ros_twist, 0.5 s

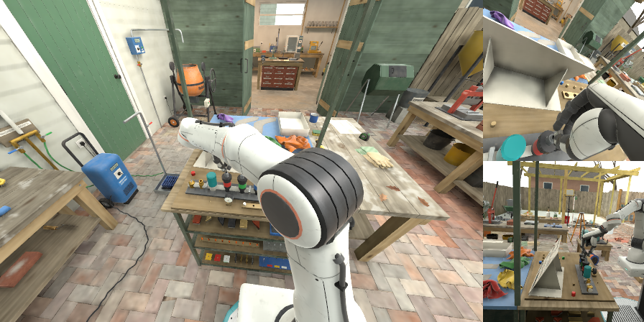R 591 307 197, 3 -1 -100, 81 -59 4, 2, tips 21 54 176, 34 78 178, 8 76 177, -14 61 79, -31 60 73. Base. Head 6 40. Camera 26 168 711, 76 9 -64, 11 -99 0

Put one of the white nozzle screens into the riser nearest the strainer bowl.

twist: {linear: {x: 0.001, y: 0.001, z: -0.003}, angular: {x: 0.00, y: 0.00, z: 0.00}}
gripper: {position: 0.000}
thumb: {thumb_x: 0.000, thumb_y: 0.000, thumb_z: 0.000}
index: {index_x: 0.000, index_y: 0.000, index_z: 0.000}
middle: {middle_x: 0.000, middle_y: 0.000, middle_z: 0.000}
ring: {ring_x: 0.000, ring_y: 0.000, ring_z: 0.000}
little: {little_x: 0.000, little_y: 0.000, little_z: 0.000}
cmd_vel: {linear: {x: 0.000, y: 0.000}, angular: {z: 0.000}}
head: {pan: 0.00, tilt: 0.00}
